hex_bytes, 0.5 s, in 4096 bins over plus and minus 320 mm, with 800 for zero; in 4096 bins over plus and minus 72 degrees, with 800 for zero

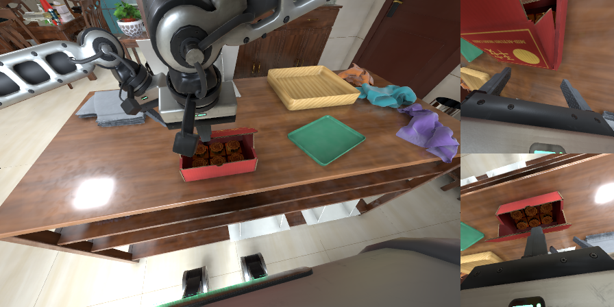R -54 231 244, -6 95 31, -98 0 -18, 0. L -154 282 371, 41 89 18, -91 39 14, 101. Base. Head -12 50. Camera 439, 0 77 64, 100 0 0

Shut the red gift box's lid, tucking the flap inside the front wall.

83E7FE821800800800FFF746694A628998778300B2800800800800800
